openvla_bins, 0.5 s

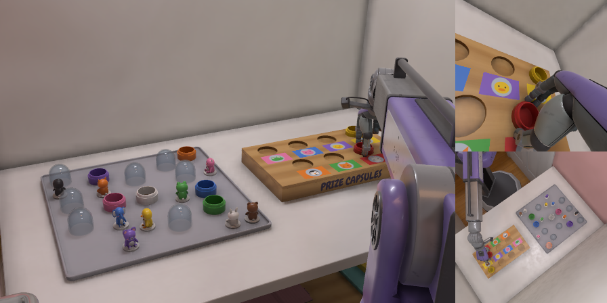R 347 -16 1295, -1 90 43, 10 -43 90, 46, tips 16 13 122, 24 73 123, 6 75 123, -7 29 64, -17 31 57. Base. Camera 605, 0 -90 -43

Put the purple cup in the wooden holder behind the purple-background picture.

117 119 122 128 126 127 193 127 118 128 128 142 128 128 140 128 127 129 134 127 128 134 128 128 128
